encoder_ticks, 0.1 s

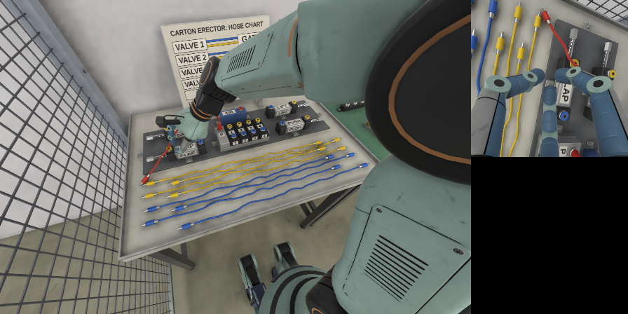R joints -17 4 107 39 45 4, 435 254 153, 16 56 -82, 97 -23 3, 15, tips 0 -15 147, 14 8 147, -13 8 146. Torso joints 161. Base. Head -17 53. Camera 52 188 553, 58 -18 -80, -29 -96 0
1860,2098,3260,2487,2564,2089,15,0,-15,147,14,8,147,-13,8,146,161,0,0,2048,1854,2650

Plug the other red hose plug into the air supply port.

1794,2148,3192,2427,2598,2337,15,0,-15,147,14,8,147,-14,9,147,161,0,0,2048,1854,2649
